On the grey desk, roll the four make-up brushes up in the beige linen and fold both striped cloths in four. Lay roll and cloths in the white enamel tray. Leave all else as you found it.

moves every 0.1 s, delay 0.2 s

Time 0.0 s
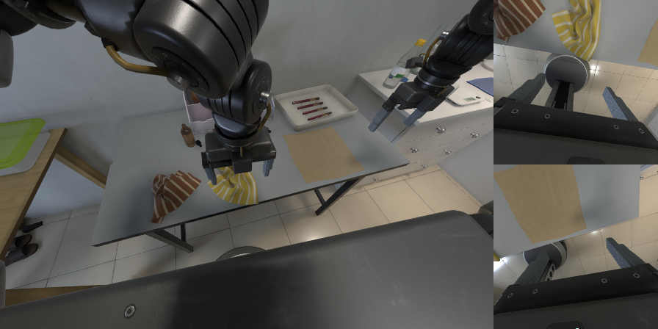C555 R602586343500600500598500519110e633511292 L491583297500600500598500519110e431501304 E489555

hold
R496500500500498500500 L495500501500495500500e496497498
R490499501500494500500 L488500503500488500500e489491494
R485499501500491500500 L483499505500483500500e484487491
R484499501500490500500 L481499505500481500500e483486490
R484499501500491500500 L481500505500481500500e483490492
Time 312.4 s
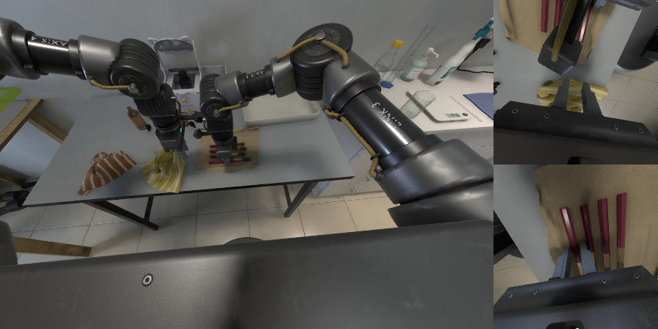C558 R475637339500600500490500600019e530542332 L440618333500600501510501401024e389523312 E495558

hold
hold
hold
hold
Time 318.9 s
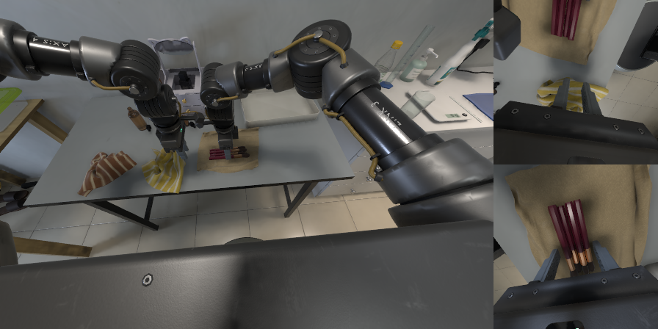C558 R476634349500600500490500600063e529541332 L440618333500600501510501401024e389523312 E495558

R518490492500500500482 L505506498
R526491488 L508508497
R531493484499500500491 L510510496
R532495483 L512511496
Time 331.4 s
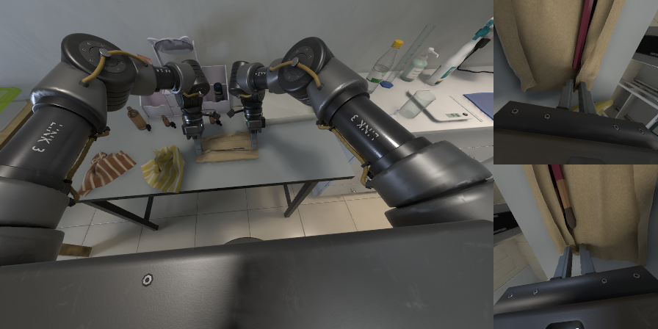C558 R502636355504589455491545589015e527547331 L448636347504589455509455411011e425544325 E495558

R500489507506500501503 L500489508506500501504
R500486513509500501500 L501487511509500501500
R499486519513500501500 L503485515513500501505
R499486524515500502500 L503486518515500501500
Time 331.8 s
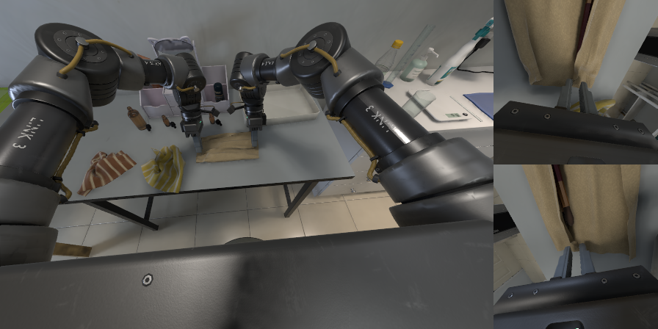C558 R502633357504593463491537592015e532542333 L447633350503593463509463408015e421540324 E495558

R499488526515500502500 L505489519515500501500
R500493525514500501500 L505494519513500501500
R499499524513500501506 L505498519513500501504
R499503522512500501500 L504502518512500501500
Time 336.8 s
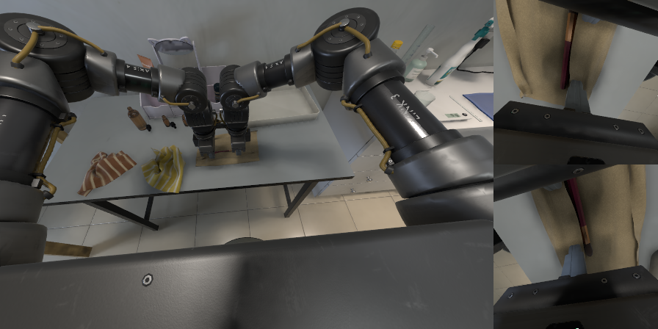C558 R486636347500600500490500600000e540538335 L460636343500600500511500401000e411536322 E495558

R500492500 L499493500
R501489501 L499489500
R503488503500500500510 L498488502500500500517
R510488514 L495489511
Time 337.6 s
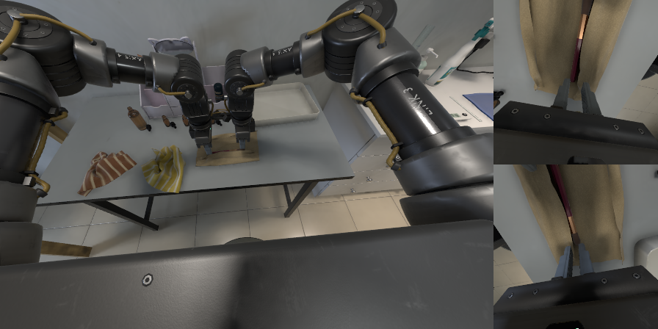C558 R491629355500600500490500600018e543534335 L457630348500600500510500401030e410532322 E495558

R516499533 L490499527500500500505
R511502526 L491501523e510501502
R509503524500500499504 L493502521501500500505
R508505520 L495504518
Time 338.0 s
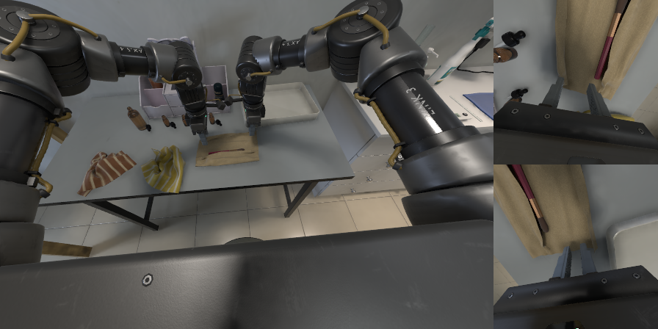C558 R500628370499600499490501599018e546534335 L452628361500600499511499401045e412533322 E495558

R505507516 L497506515
R502505509 L498505510
R500502503501500500500
hold
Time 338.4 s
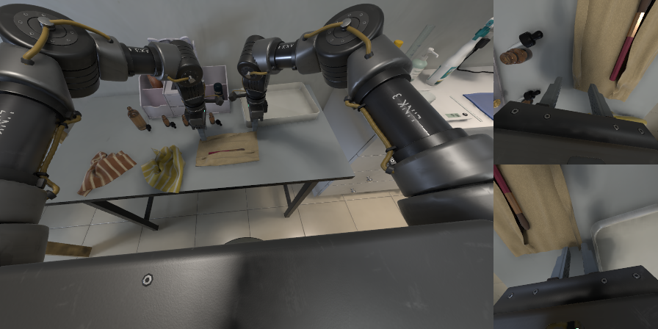C558 R503630378500600499490501599022e542537335 L450630368500600500510500401050e416534323 E495558

L500499499
hold
hold
hold
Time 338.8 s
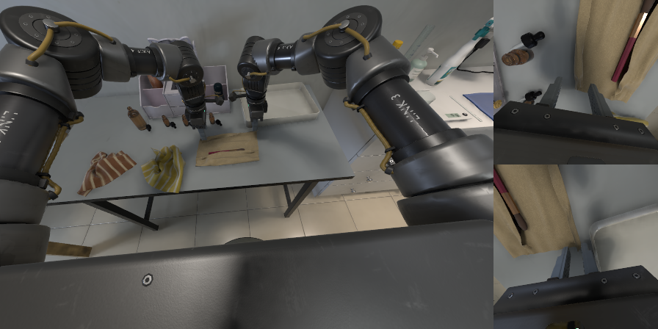C558 R502630378500600500490500599022e542537335 L450630368500600500510500401050e416535323 E495558

R501505500 L500505499
R501511500 L499511499
R500514501 L499514499
R499513501 L499512500
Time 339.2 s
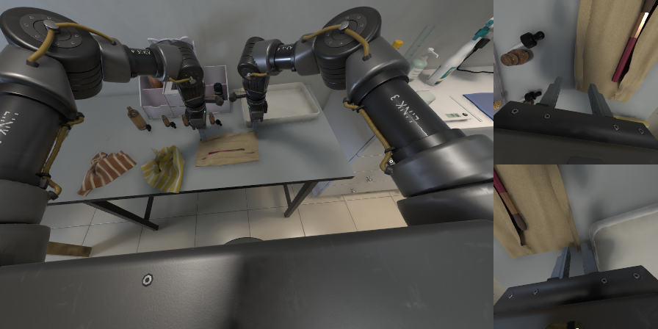C558 R503631378500600500490500599022e542538335 L450631368500600500510500401050e416535323 E495558

R499510500 L500510499
R500509499 L500510499
R500508500 L500509500
R500507500 L500507500
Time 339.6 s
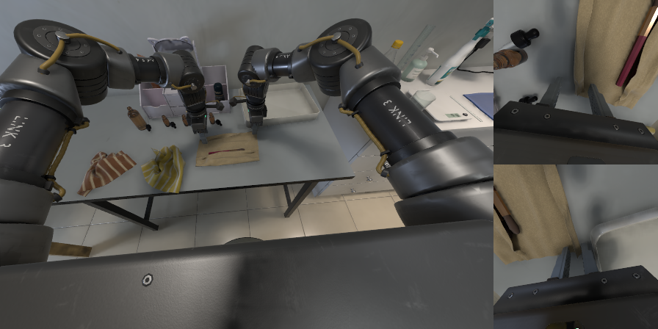C558 R502636378500600500490500599022e541542335 L450636368500600500510500401050e416539323 E495558

R500505500 L500504500
hold
hold
hold
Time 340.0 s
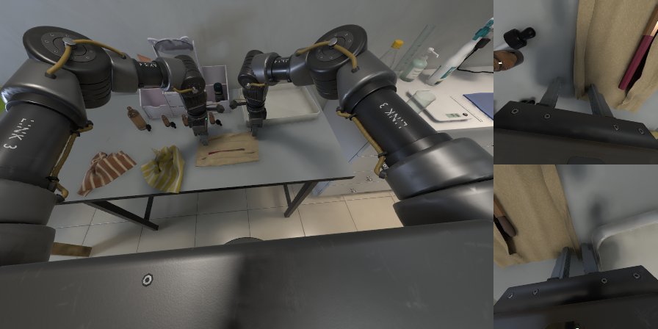C558 R502639378500600500490500599022e541544335 L450639368500600500510500401050e417541324 E495558

L500500501500500500494
R500500500500500500494 L500500503500500500488
L500500503
L500500503500500500492
L500500503
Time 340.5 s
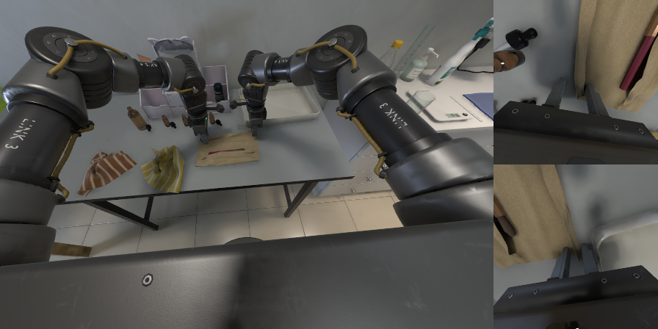C558 R503639378500600500490500599022e541544335 L450639369500600500510500401038e417541324 E495558

R500499499500500500495 L500500504500500500494
L500500504
L500500503500500500493
R500500500 L500500503
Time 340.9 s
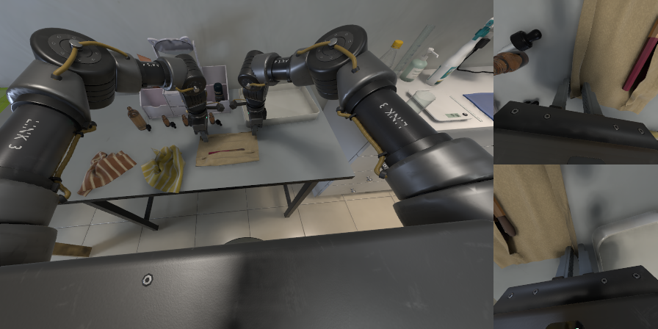C558 R503639378500600500490500599011e541544335 L450639370500600500510500401025e418541324 E495558

R500500500500500500497 L499500504500500500494
R500500500500500500504 L499500504
L499500504500500500496
L500500503
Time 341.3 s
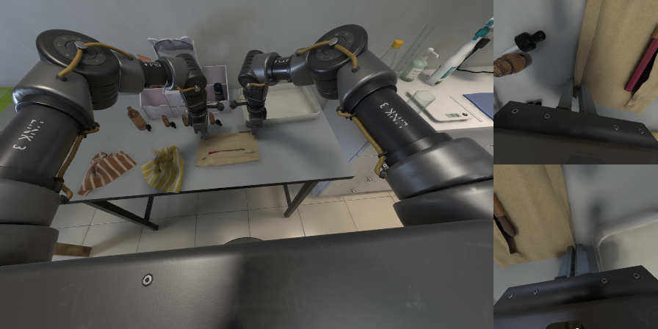C558 R503639378500600500490500599005e541544335 L449639372500600500510500401012e420542324 E495558

R500500500500500500495 L500500503500500500495
L500500503
L499501504
hold
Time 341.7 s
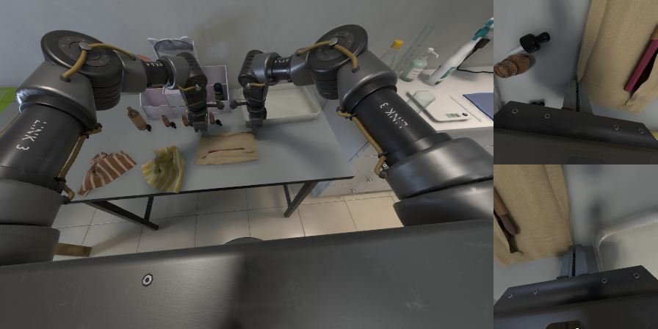C558 R502639378500600500490500599002e541544335 L449639373500600500510500401003e421542324 E495558

hold
hold
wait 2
R500496499 L500497500
R500493499 L500493499
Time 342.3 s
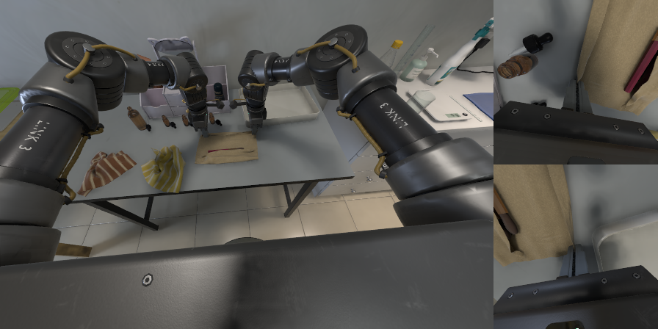C558 R502639378500600500490500599002e541544335 L449639374500600500510500401003e422543325 E495558

R500490499e502489500 L500489498
R500489497 L500488498
R500488497 L499488497
R501489497 L499488497
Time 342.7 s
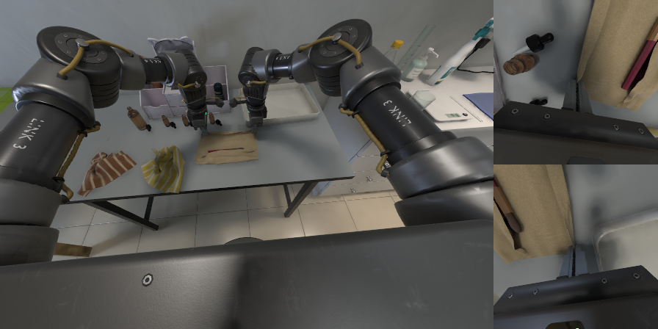C558 R503636378500600500490500599002e541542335 L449636373500600500510500401003e421541324 E495558

R501488497 L500487496
R501487495 L500486495
R501486493 L500485493
R501485492 L500485492
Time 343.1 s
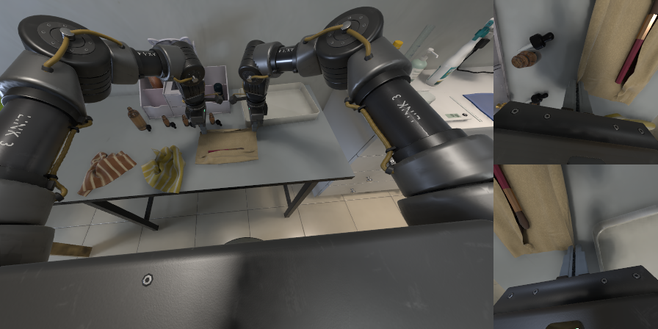C558 R503631376500600500490500599002e543538335 L449631372500600500510500401003e419537324 E495558

R500486492 L499485491e492485496
R500487491 L499486490e493485496
R501487491 L500487490
R501487490 L500488489
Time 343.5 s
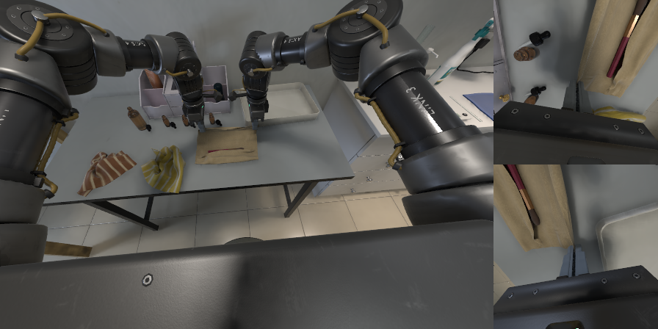C558 R503626373500600500490500599002e546533335 L449625369500600500510500401003e416532323 E495558

R500489490 L499488489
R500489490 L499488489
R501490489 L500489488
R501491489 L500490488
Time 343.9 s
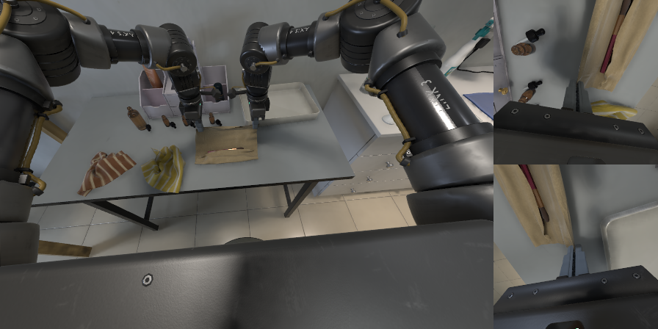C558 R503621369500600500490500599002e549529335 L449620365500600500510500401003e412527321 E495558

R501494492 L499494492
hold
hold
hold
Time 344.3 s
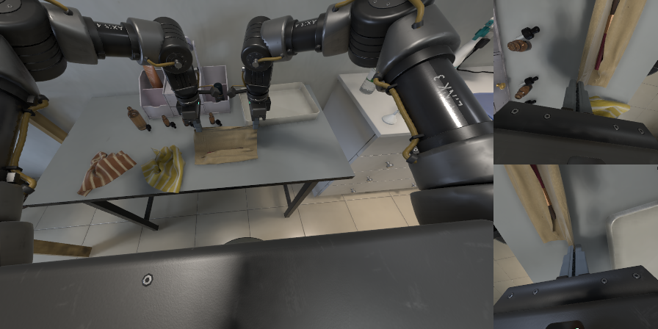C558 R503617366500600500490500599002e551526334 L449617361500600500510500401003e409524320 E495558

L500500500
L500500499
R500499495501500500500 L500498494501500500500
R500497489502500500500 L500496486502500500500
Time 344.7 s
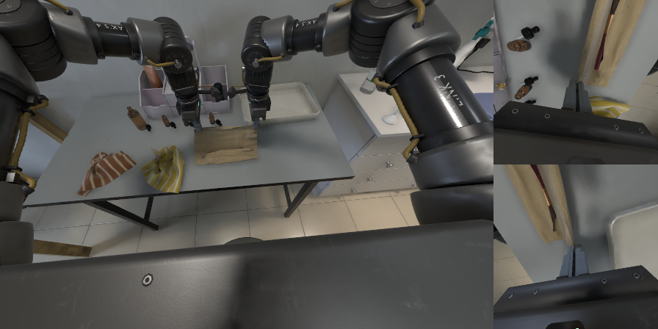C558 R503617366500600500490500599002e552526334 L449617361500600500510500401003e409524319 E495558

R500494484503500500500e510490498 L500494481503500500500
R500493482503500500500e509488497 L500493478503500501500
R501494483503500500500e509491498 L500493479503500501500
R501495484503500500500 L500494480503500501500
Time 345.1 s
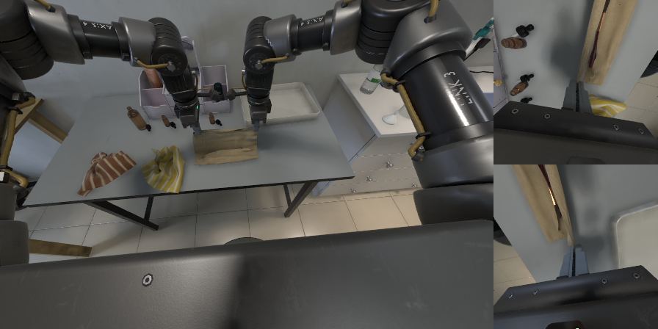C558 R503616361500600503490497599002e554524334 L449615355500600503510503401003e405523318 E495558

R501496488502500500500 L500496486502500500500
hold
L499500498
hold
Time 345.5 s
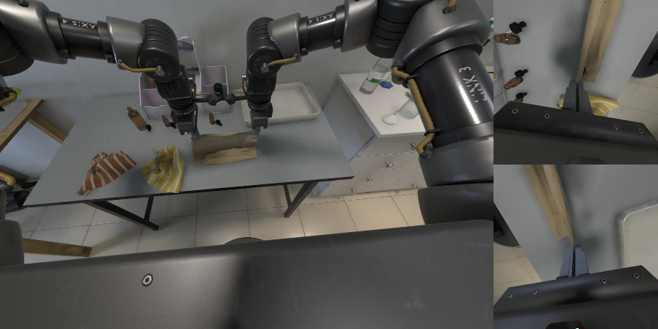C558 R503614355499600506490493599002e557521333 L449613348500600507510507401003e401520316 E495558

hold
hold
hold
R500501492503500500500 L500501491503500501500
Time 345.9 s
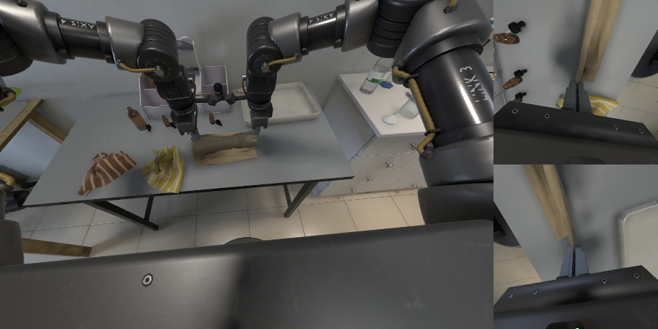C558 R503614355499600506490494599002e557521333 L449613348500600507510506401003e401520316 E495558

R501503484505500500500 L500502483505500501500
R501504479506500501500 L501504478506500501500
R501506480506500501500 L501506478506500500500e497499498
R501509482506500500500 L501509479506500501500
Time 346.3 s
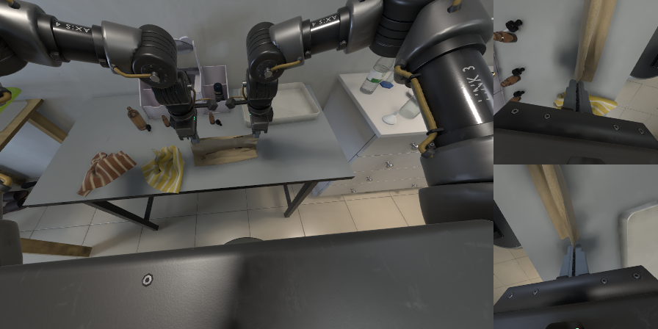C558 R503615351499599511490489599002e558521333 L450614344499599511511511401003e399520315 E495558

R501511483506500500500 L500510481506500501500
R500512483506500500500 L500512481506500501500
R500513483506500501500 L500513481506500501500
R500515484507500501500 L500517481506500501500
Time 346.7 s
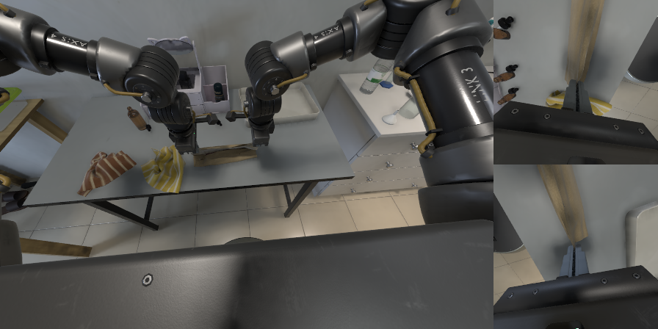C558 R503619344498598519490480598002e559522333 L450617336498598520511520403002e398520315 E495558

R501518485507500501500 L500520483507500501500
R500521486507500500500e481512502 L499524485507500501500
R499522488507500500500e480513502 L499524487507501501500
R499520491506500500500e483514502 L499522490505501500500
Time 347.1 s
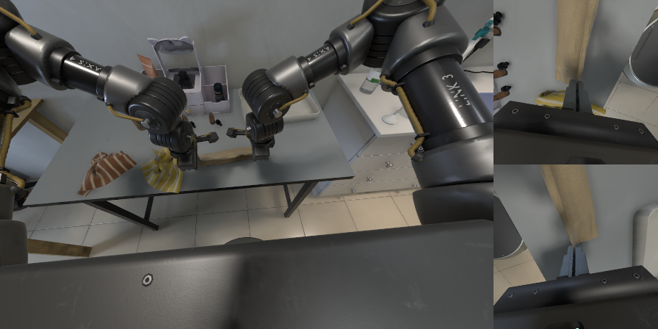C558 R503625338497596529491471595002e555526335 L450625329497596529510529405002e401525317 E495558

R500518493e489515502 L500519493504500500500
R500515496502500500500 L500516495
R500513498502500500500 L500513497502500501500
R500509499502500500500 L500509499
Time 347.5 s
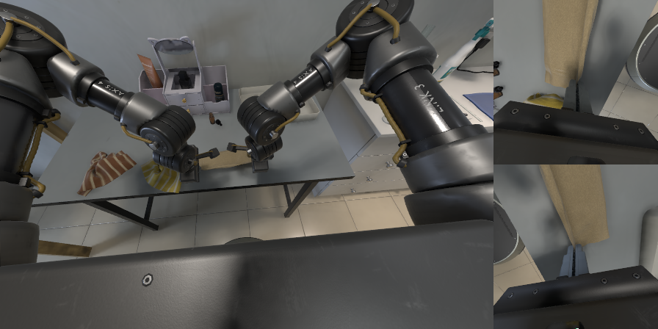C558 R503633334496594535491465593002e548532335 L450633325497593535510536407002e407532321 E495558

R500506499501500500510 L499507499501500500510
R500503500501500500506 L499504500501500500505
R501501500500500500509 L500501500500500500508
hold
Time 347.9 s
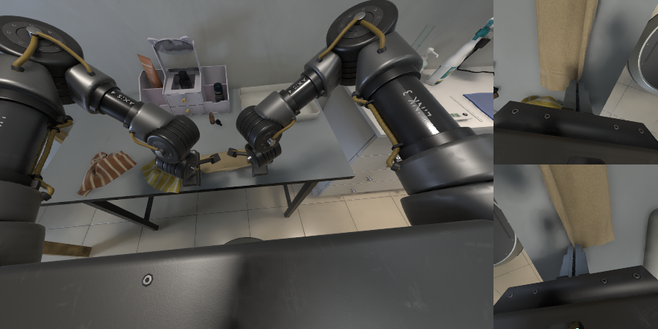C558 R503637334496593537491463592005e546536336 L450637324496593537509537408003e409537322 E495558

hold
hold
L500500499
R500499498499500500500 L500499497
R500498495 L500498495498500500500
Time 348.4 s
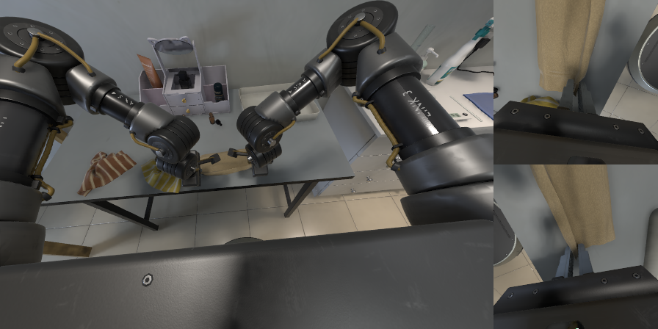C558 R503637334496593537491463592011e546536336 L450637324496593537509537408010e409537322 E495558

R500496494498500500500 L501496494
R500494494497500500500 L501494495497500500500
R498489496494500499500 L502489496495500499500
R496485497492500499496 L503485499492500499497
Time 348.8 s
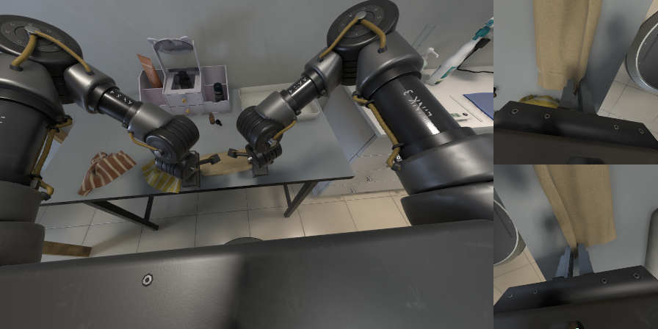C558 R503636332496593535491465593011e546535335 L450636323496594535510535407011e409536322 E495558

R492483499490500499500 L505484501490500499497
R490485501490500499500 L506485503490500499497e491483494
R487490503490500499500 L508489506490500499500
R485495506490500499500 L509494510490500499500
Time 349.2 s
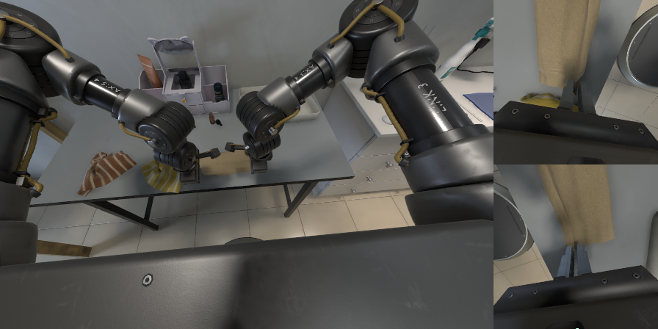C558 R502631331497597526490474596004e550531335 L451631322497597526510526404007e405531320 E495558

R482498511490500499500 L511498515490500499500
R479499515490500499495 L512499520490500499495
R476499518490500499500 L514499526490500499500
R477500519491500500500 L515500526491500499500
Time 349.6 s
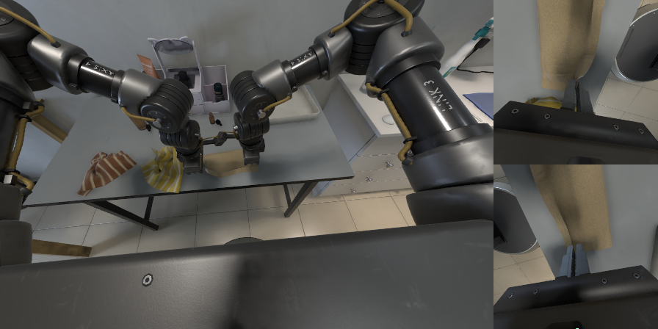C558 R496628334499599512490488599004e549530335 L455628326499599512510512401005e403528319 E495558

R484500513495500500500e486501498 L510500518494500499500
L504500507
R499499500500500500500
hold
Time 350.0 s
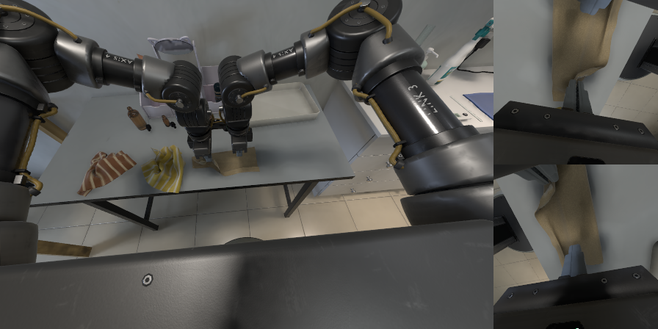C558 R487628340500600499490500599000e542532334 L460628335500600500510500401002e408530320 E495558

hold
hold
L499500499
L495500493503500500500
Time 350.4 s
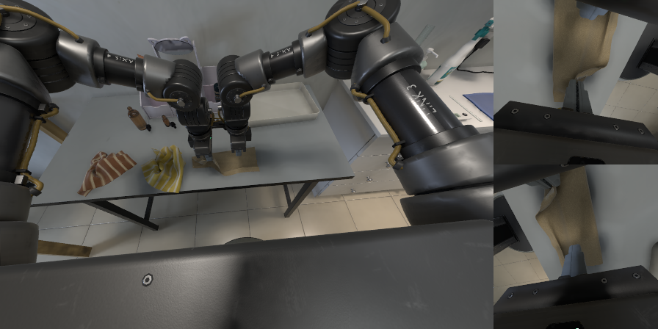C558 R487628341500600499490501599000e542531334 L460628336500600500510500401002e408530321 E495558

L490501487505500501500
L488503484506500501500
L488504485506500501500
L489504487507500500500
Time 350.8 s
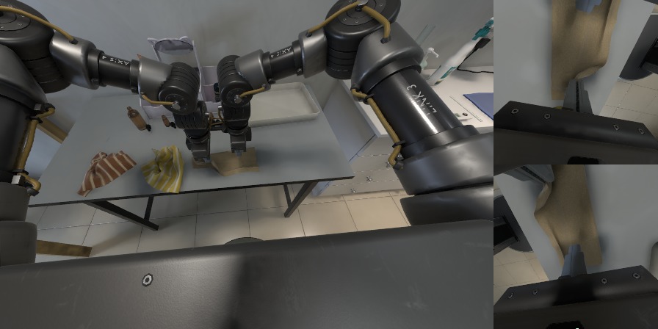C558 R487628341500600499490501599000e542531334 L458628333500600503510503401002e406530320 E495558

L491504488507500500500
L492506488506500501500e499500500
L492507489506500501500
L493508490506500501500
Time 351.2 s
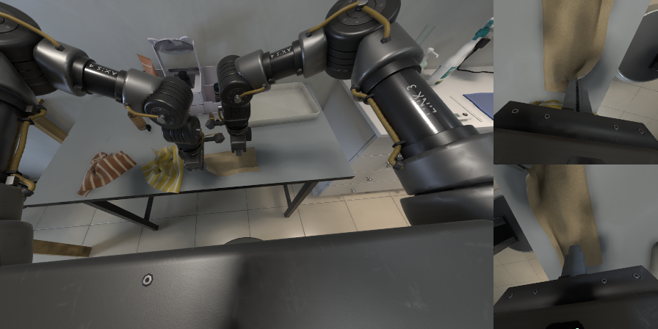C558 R487628341500600499490501599000e542531334 L454630328499599513510513401002e402531319 E495558

L494510491507500501500
L495510494507500501500
L497509496506500501500
L499507498504500500500
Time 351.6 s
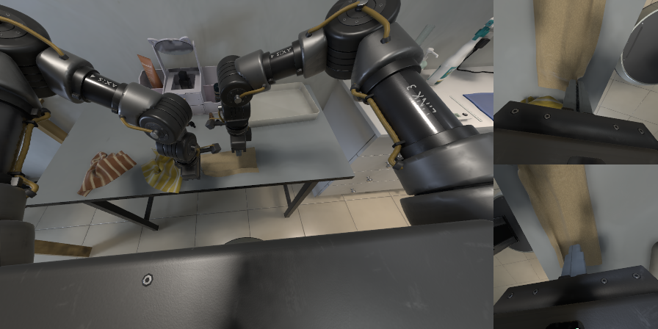C558 R487628341500600499490500599000e542532334 L451633323498598521510522403002e403532320 E495558

L500507499502500500512
hold
hold
hold
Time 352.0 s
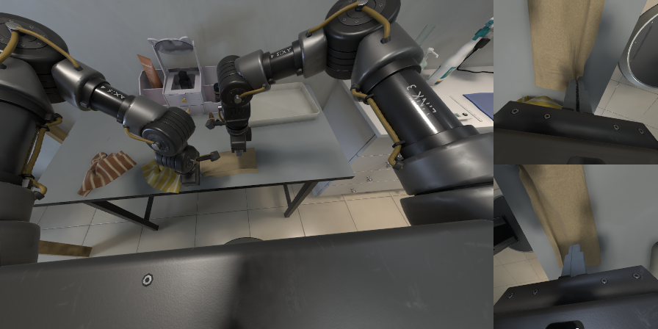C558 R487628341500600499490500599000e542532334 L450637322498596528510528404002e405536321 E495558

L500500500500500500514
hold
hold
hold
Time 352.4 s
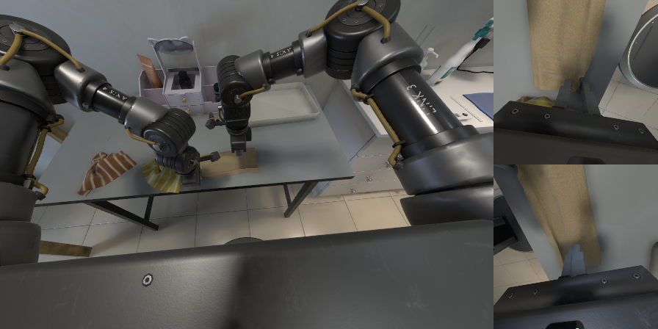C558 R487628341500600499490500599000e542532334 L450637322497596528510528404028e405536321 E495558

L500499499499500500500
L500497499498500500500
L500494499496500500500
L500490498495500500500
L500486497495500499500
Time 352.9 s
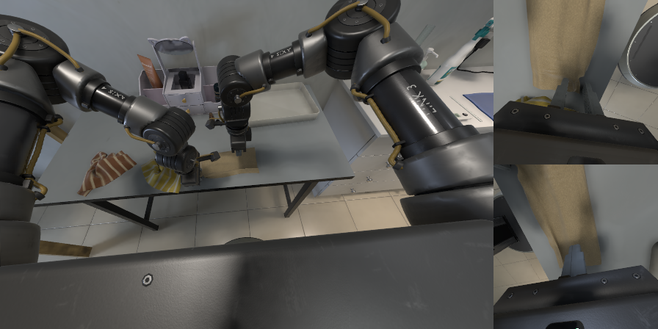C558 R487628341500600499490500599000e542532334 L450637322497596526510526404028e404536321 E495558

L500483497495500499500
L500481498496500499500
L500487498497500500500
hold
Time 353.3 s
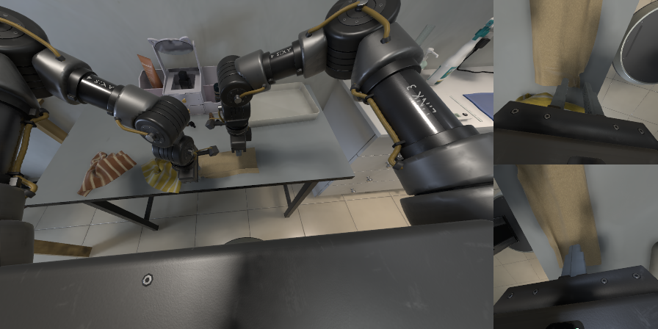C558 R487628341500600499490501599000e542532334 L450632321498598520510520403028e401531319 E495558

hold
hold
R500500501500498500500 L505500506498499500490
R499500501500497500500 L511500512495497499481
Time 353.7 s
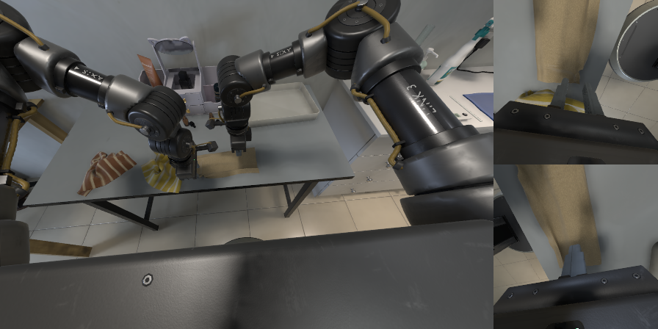C558 R487628341500600499490501599000e542532334 L450628321498598517510517402028e400528318 E495558

R499501501501496500500 L514500516494496499500
R499503501501497500500 L513501516494497500478
R499503500500496500500 L512501515495497500500
R500503500500497500500 L511501515495497499500e510502503
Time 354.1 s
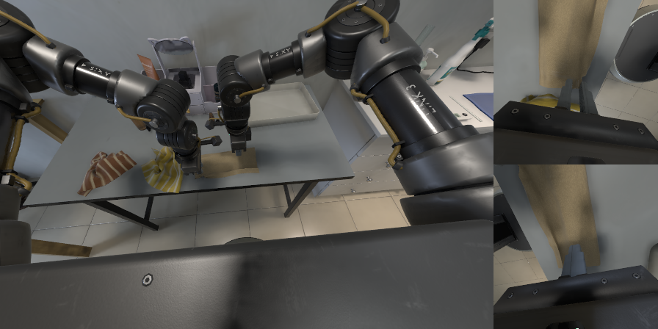C558 R487628341500600500487500599000e541531334 L453628325499599512514512402009e402529319 E495558

R500505500500498500500 L510504516495498499500e510502503
R500507500 L509507517496499499500
R500508500 L508510515497499499500
R500508500 L506510512497500499500
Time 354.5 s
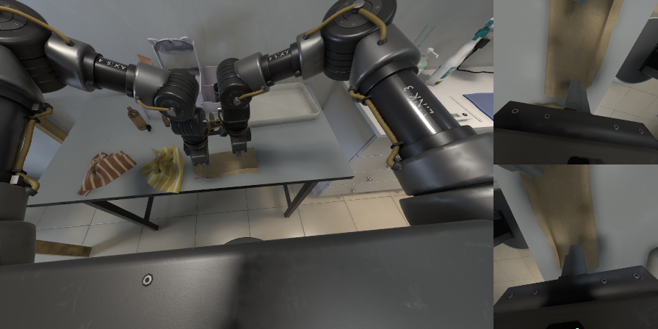C558 R487630341500600500483500598000e541532334 L458629331499600504517504402000e406530320 E495558

R500509499 L503510506498500500500
R500508499 L501508502
R500507500 L500508500
R500506500 L500507500
